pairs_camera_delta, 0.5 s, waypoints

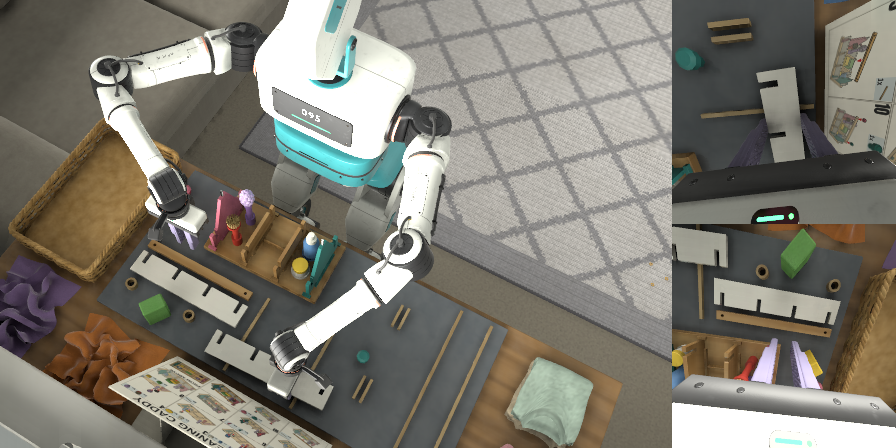R -353 38 1597, -3 45 89, -89 -42 18, 24. L -100 363 1554, -3 44 90, -43 80 -41, 59. Base. Camera 1583, 3 -45 -89

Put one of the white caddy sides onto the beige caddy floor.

R: position x=+51 y=-13 z=-30 rotation rx=+5.6 ry=+6.1 rz=+27.9 grip=+16 | L: position x=+9 y=-103 z=-47 rotation rx=-18.9 ry=-3.0 rz=+24.8 grip=-12 | base forward=+0 left=+0 turn_left=+0.0
